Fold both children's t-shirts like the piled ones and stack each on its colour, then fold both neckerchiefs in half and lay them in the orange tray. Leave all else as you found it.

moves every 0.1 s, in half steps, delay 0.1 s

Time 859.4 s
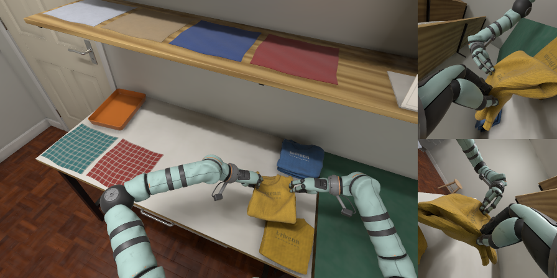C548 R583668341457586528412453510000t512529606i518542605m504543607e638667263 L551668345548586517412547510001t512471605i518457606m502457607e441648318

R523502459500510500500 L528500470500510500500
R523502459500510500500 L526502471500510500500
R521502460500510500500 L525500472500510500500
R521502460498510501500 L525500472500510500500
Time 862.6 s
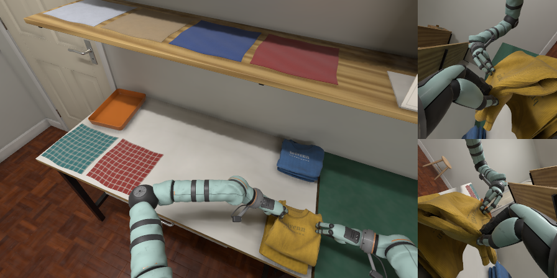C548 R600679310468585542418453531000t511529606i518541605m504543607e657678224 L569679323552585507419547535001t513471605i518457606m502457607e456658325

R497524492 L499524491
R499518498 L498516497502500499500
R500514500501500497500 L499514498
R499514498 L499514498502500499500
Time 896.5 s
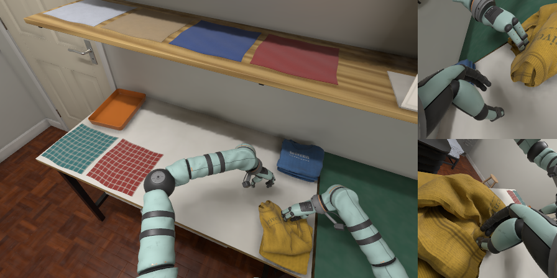C548 R586697328486599501401486504014t513526604i518553605m504553605e638671262 L561686357500600500400500491046t512490604i518432605m503432605e470641329

R503486498t500486501i500514500m500514500
R503486498t500488500i500512500m500512500
R503486498500502500500t500492500
R506484498500514500500m500503500
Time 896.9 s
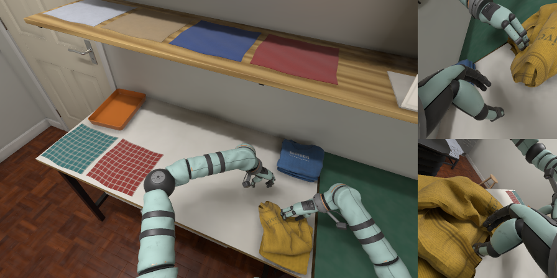C548 R587695328486599501401486504040t513514605i518566605m504566605e639670262 L561686357500600500400500491046t512490604i518432605m503432605e470641329

R509484499500528500500
R510484501500532500500
R510484501500534500500
R512484500500534500500
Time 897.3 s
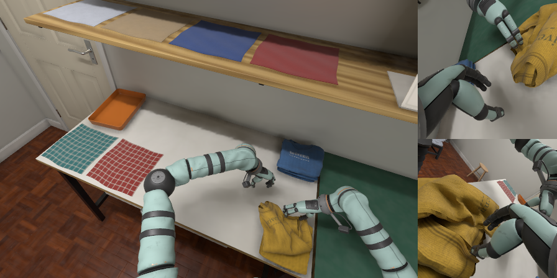C548 R589692328486599503404486524044t513511605i518567605m504567605e642670259 L561686357500600500400500491046t512490604i518432605m503432605e470641329

R510484501501534502500
R510484501501534502500
R510484501500532500500
R504490499500532500500
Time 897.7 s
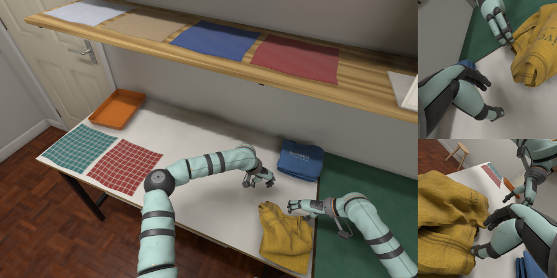C548 R591689329487599507414485549044t513511605i518567605m504567605e647669253 L561686357500600500400500491046t512490604i518432605m503432605e470641329

R501496502502532499500
R499498503503532501500
R497498502501532502500
R497500502500532500500
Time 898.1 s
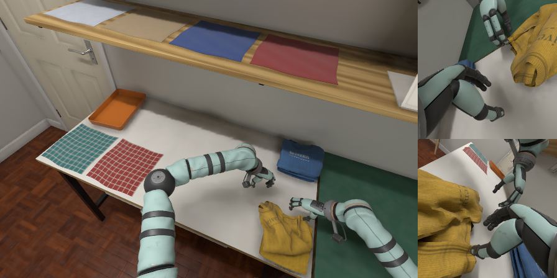C548 R592688330489599511429485569044t513511605i518567605m504567605e650668250 L561686357500600500400500491046t512490604i518432605m503432605e470641329

R499500503502532499500
R499498503503532501500
R498498501501532502500
R497498502501532502500
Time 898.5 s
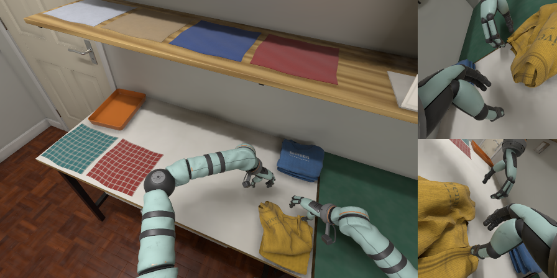C548 R592689331492599514448484584044t513511605i518567605m504567605e651667249 L561686357500600500400500491046t512490604i518432605m503432605e470641329

R498498504500532500500
R498500504500532500500
R498498504503532501500
R498498501503532501500
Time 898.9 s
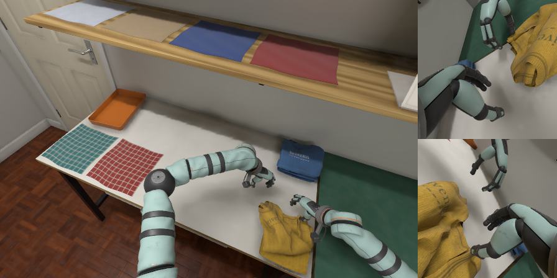C548 R592689333495599516471483594044t513511605i518567605m504567605e650666250 L561686357500600500400500491046t512490604i518432605m503432605e470641329

R498500501500532500500
R499498503500532500500
R498498504500532500500
R497500502500532500500
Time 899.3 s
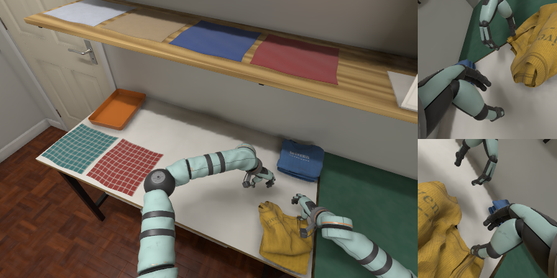C548 R592690334499599517495483598044t513511605i518567605m504567605e648666253 L561686357500600500400500491046t512490604i518432605m503432605e470641329

R497498502503530501500
R498496501503520501500
hold
hold
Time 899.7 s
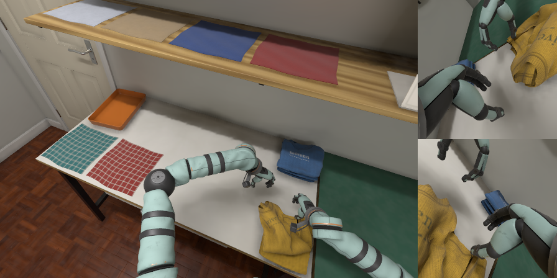C548 R591690335502598518513482597044t513511605i518567605m504567605e645666257 L561686357500600500400500491046t512490604i518432605m503432605e470641329

R501498497
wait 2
R516500492
R535502484
R541502483
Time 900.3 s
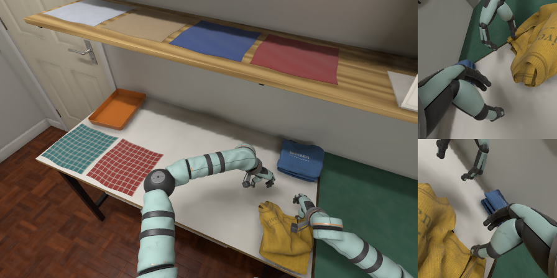C548 R594690334502598518513482597044t513511605i518567605m504567605e647667254 L561686357500600500400500491046t512490604i518432605m503432605e470641329

R538504485
R523506492
R508508497
R499510498
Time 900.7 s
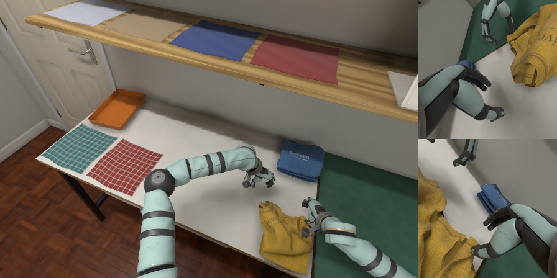C548 R601692331502598518513482597044t513511605i518567605m504567605e650667250 L561686357500600500400500491046t512490604i518432605m503432605e470641329

R498510497
R499510498
R499510498
R501510497
